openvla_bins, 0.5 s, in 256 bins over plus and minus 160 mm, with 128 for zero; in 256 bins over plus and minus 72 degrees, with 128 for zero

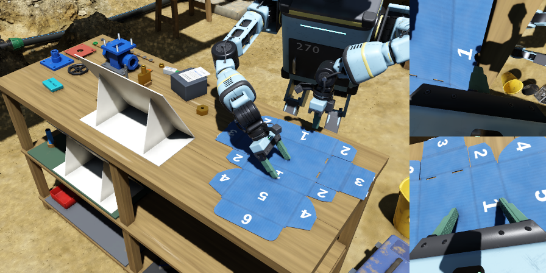R 252 95 1321, 55 81 21, -53 53 -66, 94. L 403 -43 1439, -1 80 61, 53 -51 68, 0. Base. Camera 924, 1 -78 -63

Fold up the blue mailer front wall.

127 129 127 128 128 128 223 124 144 136 112 121 136 0 128 128 128
